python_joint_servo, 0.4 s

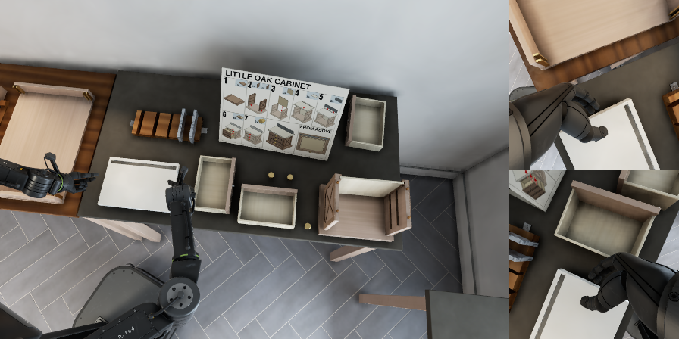R joints 62 30 -85 70 75 -50 124, 599 -78 972, 11 83 -55, 25 -56 -79, 32, tips 12 17 105, 20 61 106, 5 62 105, -9 34 56, -18 33 50. L joints 81 49 -125 112 35 -48 -136, 485 186 968, 68 -50 -54, 23 -55 80, 32, tips 13 -17 105, 20 -62 105, 6 -62 105, -8 -34 55, -18 -33 50. Torso joints 908. Base. Camera 431 -473 2087, 29 16 -94, 49 -87 1
right.servo_j([1.075, 0.519, -1.481, 1.229, 1.315, -0.872, 2.170])
right.gripper.move(0.032)
right.move_thumb(0.012, 0.017, 0.105)
right.move_index(0.020, 0.061, 0.106)
right.move_middle(0.005, 0.062, 0.105)
right.move_ring(-0.009, 0.034, 0.056)
right.move_little(-0.018, 0.033, 0.050)
left.servo_j([1.415, 0.851, -2.187, 1.959, 0.607, -0.829, -2.374])
left.gripper.move(0.032)
left.move_thumb(0.013, -0.017, 0.105)
left.move_index(0.020, -0.062, 0.105)
left.move_middle(0.006, -0.062, 0.105)
left.move_ring(-0.008, -0.034, 0.055)
left.move_little(-0.018, -0.033, 0.050)
torso.move(0.908)
base.move(0.000, 0.000, 0.000)

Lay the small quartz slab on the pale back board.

right.servo_j([1.066, 0.509, -1.475, 1.212, 1.336, -0.876, 2.149])
right.gripper.move(0.031)
left.servo_j([1.415, 0.851, -2.187, 1.959, 0.607, -0.828, -2.374])
left.move_ring(-0.009, -0.034, 0.055)
left.move_little(-0.018, -0.033, 0.049)
